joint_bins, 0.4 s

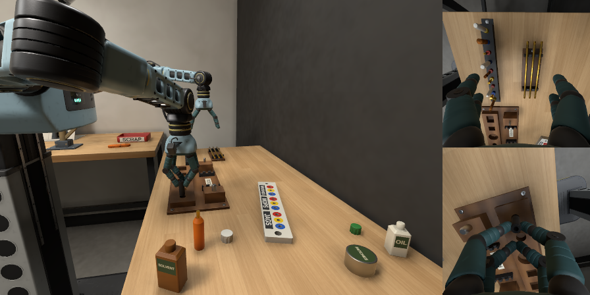R joints 91 48 -105 115 -95 76 83, 416 -157 68, 0 0 -100, -97 25 0, 10, tips 19 -13 131, 19 13 131, -19 5 130, -19 -5 130. L joints 107 53 -112 88 -80 82 33, 522 303 152, 0 0 -100, 100 1 0, 112, tips 19 66 131, 19 -66 131, -19 -66 131, -19 66 131. Torso joints 677. Base. Camera 429 -747 309, 16 96 -25, 99 -17 -1

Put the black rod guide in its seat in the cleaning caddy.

125 127 127 126 125 125 128 0 128 128 128 128 128 128 128 128 128 128 128 128 128 128 128 128 128 128 128 255 128 128 128 128 128 128 128 128 128 128 128 128 128 128 128 128
